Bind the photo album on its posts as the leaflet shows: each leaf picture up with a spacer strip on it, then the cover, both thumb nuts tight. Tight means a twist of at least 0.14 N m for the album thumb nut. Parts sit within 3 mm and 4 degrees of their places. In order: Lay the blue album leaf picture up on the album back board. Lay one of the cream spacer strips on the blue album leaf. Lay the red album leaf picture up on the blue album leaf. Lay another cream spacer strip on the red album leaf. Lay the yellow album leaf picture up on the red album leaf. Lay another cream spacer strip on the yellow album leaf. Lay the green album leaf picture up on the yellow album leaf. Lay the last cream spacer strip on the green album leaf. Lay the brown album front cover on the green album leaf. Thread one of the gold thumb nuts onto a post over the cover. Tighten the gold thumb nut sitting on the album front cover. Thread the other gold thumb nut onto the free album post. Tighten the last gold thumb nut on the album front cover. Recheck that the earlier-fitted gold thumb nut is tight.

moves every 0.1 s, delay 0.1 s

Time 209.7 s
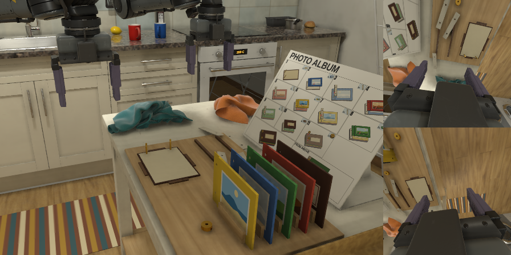C523 R447560418500600500407500462094e367519458 L510559476500600500407500462094e450519541

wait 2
Re498500495
hold
Re498499492
hold
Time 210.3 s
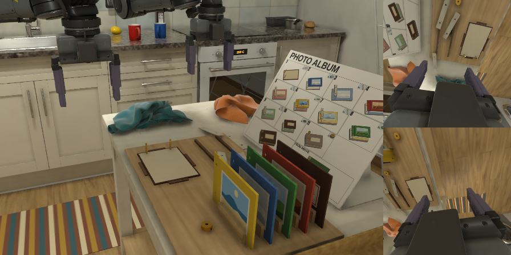C523 R447560418500600500407500463094e367519455 L510559476500600500407500462094e450519541

Re499498491
hold
hold
hold
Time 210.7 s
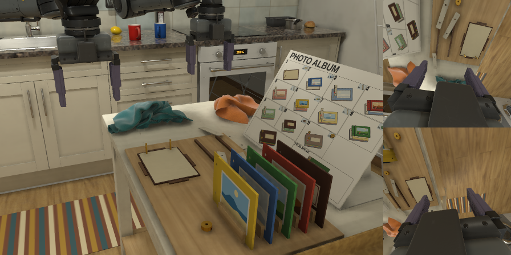C523 R447560418500600500407500462094e366518453 L510559476500600500407500462094e450519541

hold
B499504497
B498514490
B496526480
B494538472
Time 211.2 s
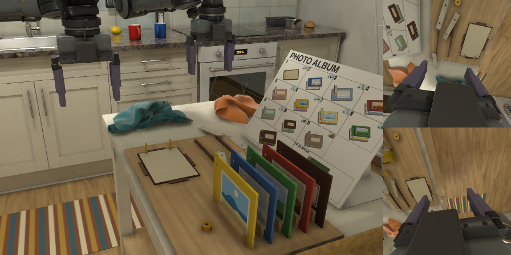C523 R448560418500600500407500464094e370518457 L512559476500600500407500464094e456519542

B492548465
B491555459
B491560455
B491562453
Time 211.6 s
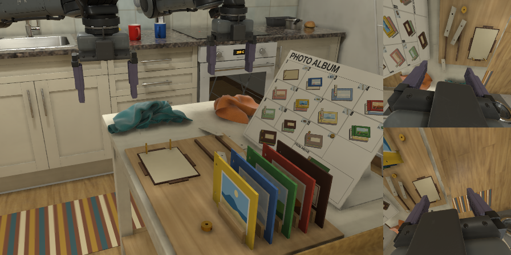C523 R458560425500600500403500475094e385518473 L528559474500600500403500475094e482519546

B492562454
B492558456
B492552460
B493544466
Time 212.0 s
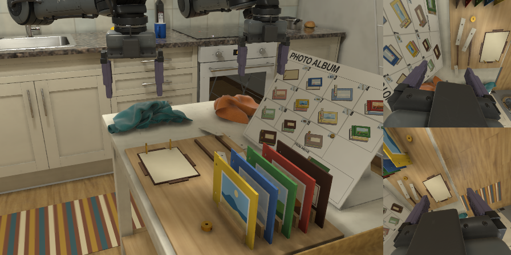C523 R471560430500600500401500489094e404518487 L547559469500600500401500489094e510519547

B495535474
B496523483
B498511492
hold
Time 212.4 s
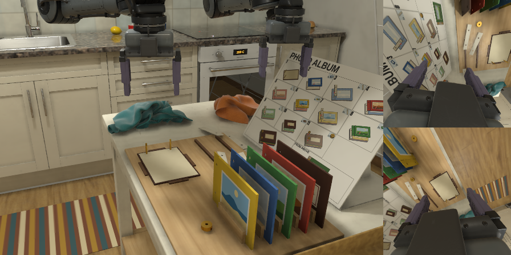C523 R478560432500600500400500496094e413518493 L557559465500600500400500496094e522519546

hold
hold
hold
hold
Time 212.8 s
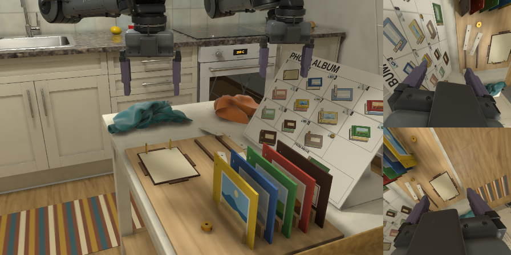C523 R477560432500600500400500496094e413518492 L556559465500600500400500496094e522519546

hold
R495503504500498499460
R489508508501496497460
R480515516501492495460
R473520522501489494500
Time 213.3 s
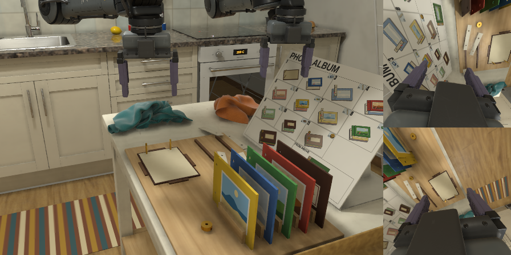C523 R474562434503600501400503491094e410521500 L556559465500600500400500496094e522519546

R466524527501487493500
R465525527502486492460
R469522524502488492460
R476518519501490494460
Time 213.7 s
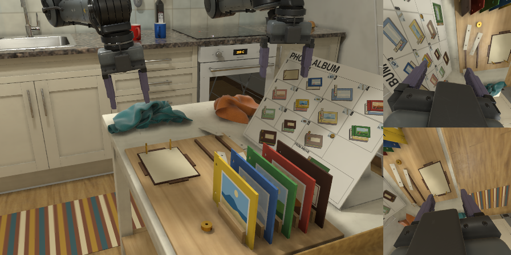C523 R459573445514599505405515472051e407522523 L556559465500600500400500496094e522519546

R483512513500493496460
R489507508500496498470
R495503504
hold
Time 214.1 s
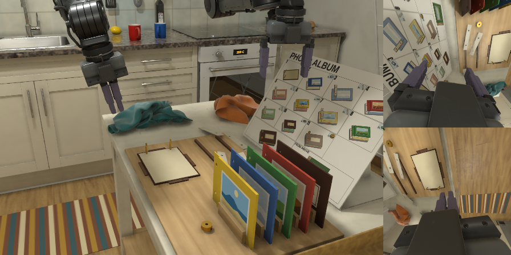C523 R453577451520598507409521464000e409521531 L556559465500600500400500496094e522519546

hold
hold
L500500499
L499501495
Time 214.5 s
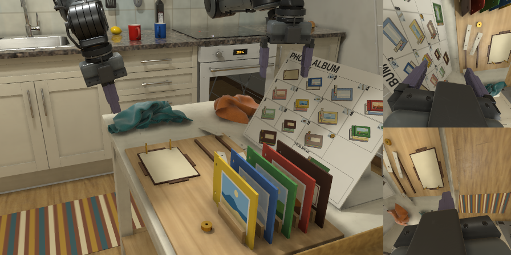C523 R452578451519598507409521464000e409521531 L556559465500600500400500496094e522519546

L497501487498500499500
L494502478497501498500e502503490
L491503469496501497500e503504485
L488502460494501496500e505505481
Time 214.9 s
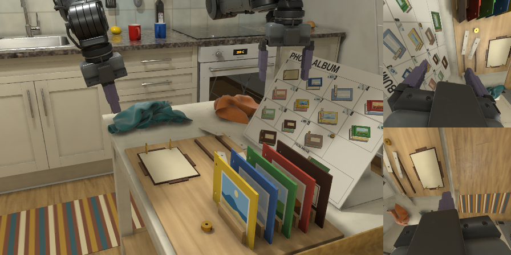C523 R452578451519598507409521464000e409521531 L554560456503600496400503497094e523520541

L484501451492502496500e506505476
L479499444491502496500e506505471
L474497437489502496500e507504467
L468494432487503497500e508503464
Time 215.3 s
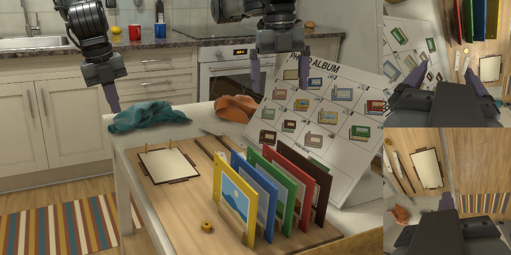C523 R452578451519598507409521464000e409521531 L546560435508599485400508499094e526522533

L460491429485504498500e508501461
L453488428484505499500
L447487429483506501500e509496457
L442486434483507503500e509493456
